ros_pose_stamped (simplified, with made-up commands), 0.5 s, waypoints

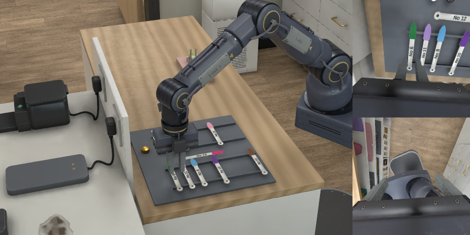R 251 -168 281, 0 0 -100, -31 -95 0, 110. L 186 742 62, 0 -1 -100, -54 -84 0, 18. Base. Camera -667 1672 1000, 57 -63 -53, -75 -66 -2
right_pose: {position: {x: 0.2507, y: -0.1679, z: 0.2813}, orientation: {x: -0.988, y: 0.155, z: 0.002, w: 0.001}}
right_gripper: {position: 0.1100}
left_pose: {position: {x: 0.1864, y: 0.7423, z: 0.0622}, orientation: {x: 0.959, y: -0.282, z: 0.001, w: 0.002}}
left_gripper: {position: 0.0182}
base: {forward: 0.0000, left: 0.0000, turn_left: 0.000}

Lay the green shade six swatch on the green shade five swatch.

right_pose: {position: {x: 0.2508, y: -0.1681, z: 0.2812}, orientation: {x: -0.988, y: 0.155, z: 0.002, w: 0.001}}
left_pose: {position: {x: 0.1841, y: 0.7463, z: 0.0492}, orientation: {x: 0.959, y: -0.282, z: 0.000, w: 0.004}}
